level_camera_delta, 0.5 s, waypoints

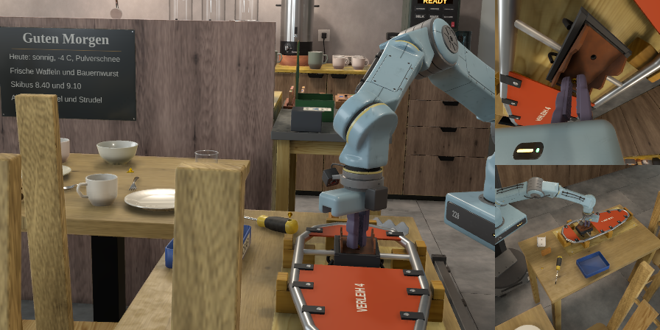R 189 368 1134, -1 100 -1, 78 1 63, 8. Base. Camera 445, 0 21 98, 100 -2 0

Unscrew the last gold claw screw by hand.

R496503500500382501492 B500500500
